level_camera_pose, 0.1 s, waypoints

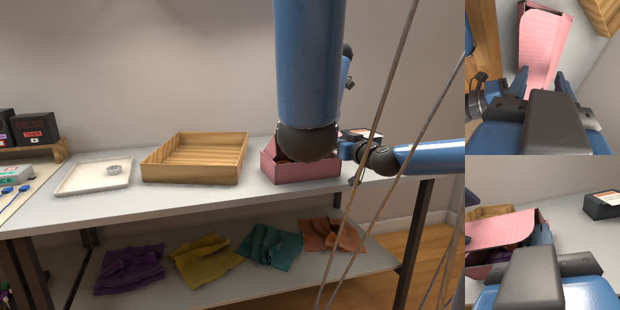R 323 270 843, -22 8 97, 98 1 22, 2. L 227 204 803, -10 89 44, -21 -46 87, 56. Base. Camera 1121, -1 34 94, 100 3 0
R581568461478508597598501522002 L557551451490589544479454587056 B500500500

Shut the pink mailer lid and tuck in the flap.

R581567461478508597598502522003 L557553451490589544479455587056
